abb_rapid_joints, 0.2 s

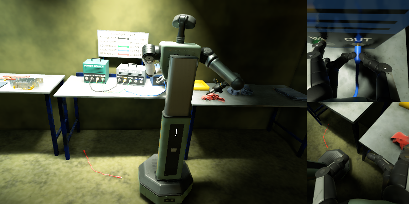R joints -62 28 57 124 -70 11 114, 237 -409 983, 54 48 -69, 67 -74 0, 43, tips 0 -31 144, 23 101 131, 0 30 146, -23 100 131. L joints 45 -5 -54 53 -2 -65 144, 730 -52 923, 61 7 -79, 1 -100 -8, 4, tips 0 11 143, 23 -79 145, 0 -11 145, -23 -78 145. Torso joints 864. Base. Camera -1516 415 1669, 90 -14 -41, -12 -99 7
T_ROB_R: MoveAbsJ [-61.6,27.9,57.1,124.3,-69.6,11.4,113.7], vmax, fine, tool0;
T_ROB_R: g_MoveTo 42.9;
T_ROB_R: Set_thumb [0.0,-31.0,144.5];
T_ROB_R: Set_index [23.0,101.0,130.7];
T_ROB_R: Set_middle [0.0,29.6,146.1];
T_ROB_R: Set_ring [-23.0,100.2,131.3];
T_ROB_L: MoveAbsJ [45.1,-5.4,-54.4,53.5,-2.0,-65.3,144.0], vmax, fine, tool0;
T_ROB_L: g_MoveTo 4.2;
T_ROB_L: Set_thumb [0.0,11.1,142.9];
T_ROB_L: Set_index [23.0,-78.5,144.8];
T_ROB_L: Set_middle [0.0,-10.8,144.8];
T_ROB_L: Set_ring [-23.0,-78.1,145.0];
Set_torso [864.4];
Set_base [0.0,0.0,0.0];

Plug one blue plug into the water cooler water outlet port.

T_ROB_R: MoveAbsJ [-61.6,27.9,57.2,124.3,-69.7,11.5,113.8], vmax, fine, tool0;
T_ROB_R: g_MoveTo 43.1;
T_ROB_R: Set_thumb [0.0,-31.1,144.4];
T_ROB_R: Set_index [23.0,103.2,128.5];
T_ROB_R: Set_ring [-23.0,103.4,128.2];
T_ROB_L: MoveAbsJ [44.8,-5.1,-54.3,54.4,-2.0,-65.7,143.8], vmax, fine, tool0;
T_ROB_L: g_MoveTo 5.0;
T_ROB_L: Set_thumb [0.0,12.1,142.9];
T_ROB_L: Set_index [23.0,-77.6,144.8];
T_ROB_L: Set_middle [0.0,-11.8,144.7];
T_ROB_L: Set_ring [-23.0,-77.1,145.0];
Set_base [0.1,0.0,0.0];
